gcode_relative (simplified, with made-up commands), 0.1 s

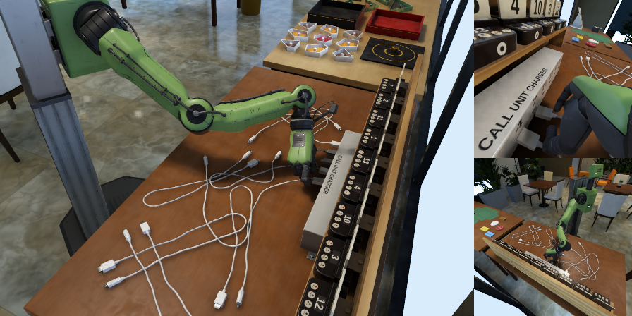R 412 -687 826, 18 -30 -94, -83 -55 2, 16, tips 15 25 107, 17 67 109, 7 45 63, -11 44 55. Base. Camera -163 -1194 1536, 41 64 -65, 84 -54 1

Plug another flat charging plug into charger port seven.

G91 G1 X0.0 Y0.0 Z0.0 A0.0 B0.0 C0.0 S13.1
M100 (thumb) 1.0 1.3 0.6
M100 (index) 0.0 -1.2 -0.1
M100 (middle) 0.0 1.0 3.0
M100 (ring) 1.0 -2.0 4.0
